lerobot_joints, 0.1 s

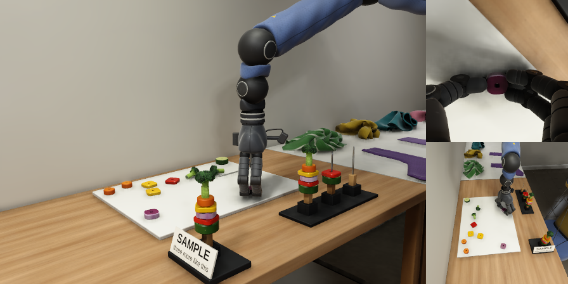R joints 112 36 -123 113 -64 9 54, 707 -192 11, 0 2 -100, -33 94 2, 25, tips 0 -26 157, 15 22 159, -15 22 159. Torso joints 627. Camera 291 642 349, 52 -82 -21, -85 -53 -4
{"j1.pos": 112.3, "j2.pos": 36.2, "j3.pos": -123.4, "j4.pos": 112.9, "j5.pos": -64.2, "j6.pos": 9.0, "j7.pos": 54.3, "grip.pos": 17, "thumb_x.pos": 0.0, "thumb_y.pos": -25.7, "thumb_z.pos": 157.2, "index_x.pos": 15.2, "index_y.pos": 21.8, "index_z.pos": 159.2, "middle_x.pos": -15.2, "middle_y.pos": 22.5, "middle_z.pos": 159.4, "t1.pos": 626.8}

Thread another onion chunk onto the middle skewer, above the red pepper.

{"j1.pos": 112.2, "j2.pos": 36.3, "j3.pos": -123.4, "j4.pos": 112.8, "j5.pos": -64.1, "j6.pos": 8.9, "j7.pos": 54.2, "grip.pos": 7, "thumb_x.pos": 0.0, "thumb_y.pos": -19.5, "thumb_z.pos": 155.4, "index_x.pos": 15.2, "index_y.pos": 15.8, "index_z.pos": 157.3, "middle_x.pos": -15.2, "middle_y.pos": 16.9, "middle_z.pos": 157.6, "t1.pos": 626.6}
